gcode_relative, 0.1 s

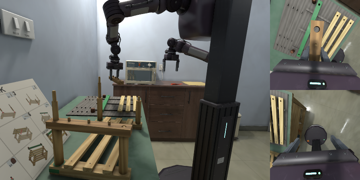R 375 -13 282, 0 0 -100, 0 -100 0, 110. L 427 434 212, 13 1 -99, 2 -100 0, 35. Base. Camera -670 709 367, 91 -37 -21, -37 -93 3

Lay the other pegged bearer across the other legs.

T2 G91 G1 X-23.2 Y6.3 Z12.3 A0.0 B0.0 C3.9 S25.7
